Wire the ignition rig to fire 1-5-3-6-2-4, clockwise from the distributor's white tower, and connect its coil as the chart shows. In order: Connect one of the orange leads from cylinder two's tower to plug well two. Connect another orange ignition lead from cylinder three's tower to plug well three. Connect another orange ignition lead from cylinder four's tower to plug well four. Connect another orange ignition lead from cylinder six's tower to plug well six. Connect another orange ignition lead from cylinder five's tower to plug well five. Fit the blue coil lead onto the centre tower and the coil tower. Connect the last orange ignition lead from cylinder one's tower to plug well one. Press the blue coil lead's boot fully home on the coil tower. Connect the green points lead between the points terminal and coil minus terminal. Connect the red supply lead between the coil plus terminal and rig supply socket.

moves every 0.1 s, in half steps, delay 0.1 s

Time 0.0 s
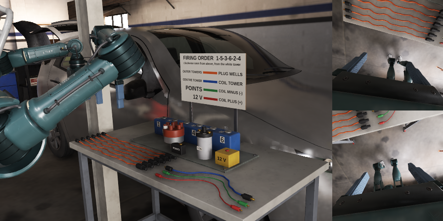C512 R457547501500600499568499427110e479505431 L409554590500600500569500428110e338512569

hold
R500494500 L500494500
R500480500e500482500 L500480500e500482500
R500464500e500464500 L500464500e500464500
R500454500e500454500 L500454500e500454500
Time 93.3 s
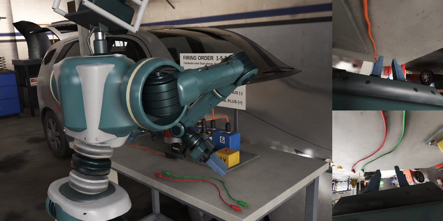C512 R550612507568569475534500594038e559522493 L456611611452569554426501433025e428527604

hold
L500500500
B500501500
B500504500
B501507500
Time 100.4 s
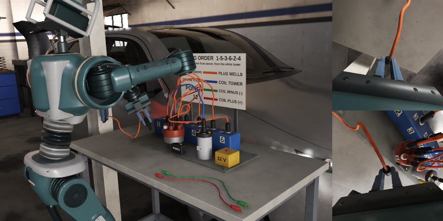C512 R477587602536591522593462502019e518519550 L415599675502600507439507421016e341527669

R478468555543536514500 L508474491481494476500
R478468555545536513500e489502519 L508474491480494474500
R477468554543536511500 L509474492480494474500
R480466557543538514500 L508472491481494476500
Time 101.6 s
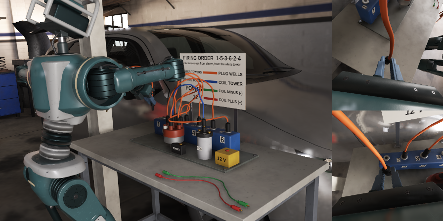C512 R486578655542572555579500439019e508528566 L421580669555579471452501412016e321531657

R550538567e479524524 L525470490491496486500
R544538557 L523474488494498492500
R531530540 L523478488497500495500
R520520526 L522482490498500496500
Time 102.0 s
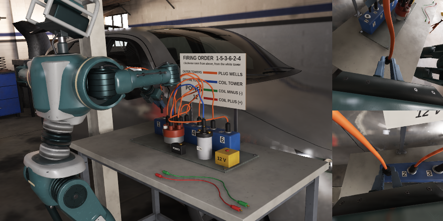C512 R495585667542572555579500439019e504533570 L426574667561573468453500412016e322531658

R509510511 L519484490
R503504503 L517486493
L515488495
L515490495
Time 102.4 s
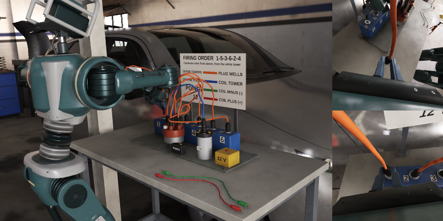C512 R496586669542572556579500439019e503534571 L430571665561572468453501411016e324530660

hold
hold
hold
hold
R497506500
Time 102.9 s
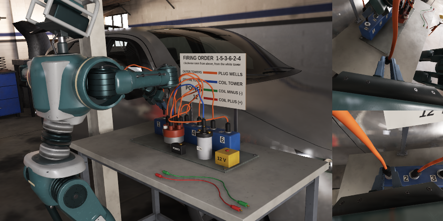C512 R497586669542572555580500439019e503534571 L431571665562572468453501411016e325530660

R495514503
R495528503
R499536502
R500526500
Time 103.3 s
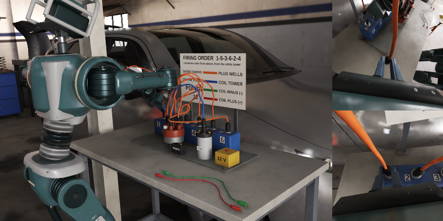C512 R496591669543571556579500439019e502537571 L431571665562572468453500411016e325530660

hold
hold
hold
hold
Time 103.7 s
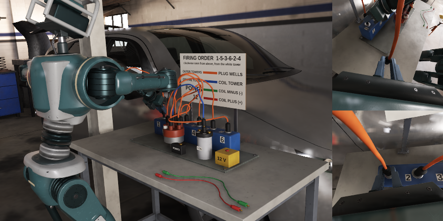C512 R496592669543571556580500439019e502538571 L431571665562572468453500411016e325530660

R498516499
R500528500
R500536500e493512505
R500538500
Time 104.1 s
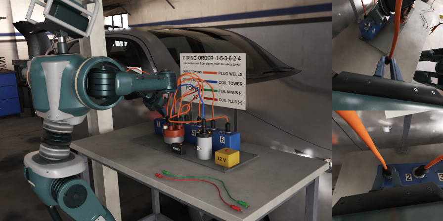C512 R496595669543571556579500439019e501539572 L431570665562572468453501411016e325530660

R500536500
R500522500
R500508500
R500498500
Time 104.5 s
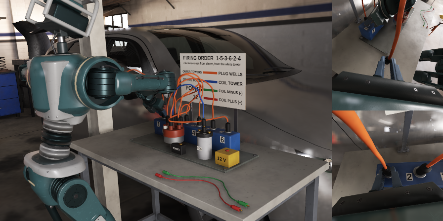C512 R496597669543571556580500439019e501540572 L431571665562572468453501411016e325530660

R500494500
hold
hold
hold
R498494499500502500510
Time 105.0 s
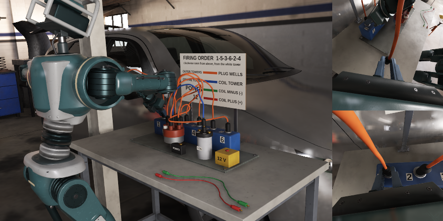C512 R496597669542572555580500439019e501539572 L431571665562572468453500411016e325530660

R498494499500502500508
hold
R501502498
R500500497 L503500497
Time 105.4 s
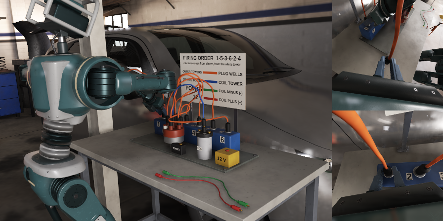C512 R496596669543572555579500439027e501539572 L431571665562572468453501411016e325530660

R492488488 L513500485500498500500
R481472473 L528500468500496500500
R464458453e525470477 L541502453500496500500
R453454435500498500500e529464475 L550502443500494500500
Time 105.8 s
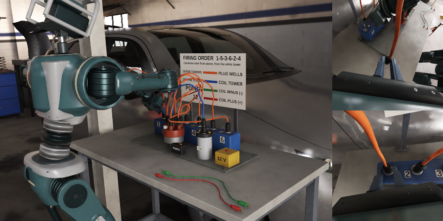C512 R493592665543572555579500439027e504536569 L435571660562572469455500411016e328529662

R448454420500490500500e536466465 L552502437500494500500e543488524
R448462410497482500500e541472453 L554502438498494499500e549474526
R455468408500474500500e544474446 L557498438498494499500e557470529
R461482405500468500500e544480435 L555504437500494500500
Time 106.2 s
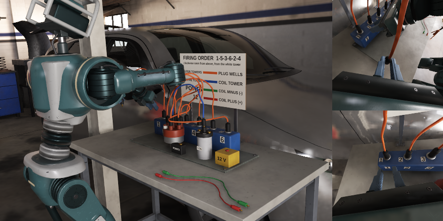C512 R482582647537572559585500447027e513529559 L447571647564572471459500409016e339525668

R469484404500464500500 L554504438500494500500e569480528
R476486402497460500500 L552502437500494500500
R490488401498456499500 L554500435500490500500
R505496400498454499500 L554504435500486500500
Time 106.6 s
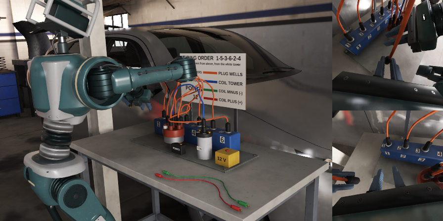C512 R475578626519572567596500473027e523525539 L459572633565572474463500407016e357520674

R520500404497452500500 L552500437500480500500
R530504404497452500500 L551498436500474500500
R541506411500454500500 L547496437500466500500
R545506418500458500500e477476353 L543496442500460500500e631498481
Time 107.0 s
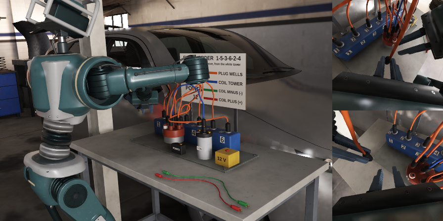C512 R480578605495573569600499508027e527523505 L470572618568572485479500402016e381519675

R551504423500466500500e467478370 L546500450501460498500e630496470
R555502428500474500500 L551504457500462497500
R560504431499480502500 L557514468498466499500
R570502431499484502500 L568524480500474500500
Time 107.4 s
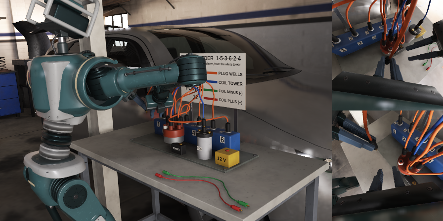C512 R491579588479572566595500531027e519523479 L481572607570572505508500400016e408520667

R576502431 L570534490500482500500
R578500435 L565534498500488500500
R582500439498504499500 L550528504e531512479
R585500442498508499500 L534520503500498500500
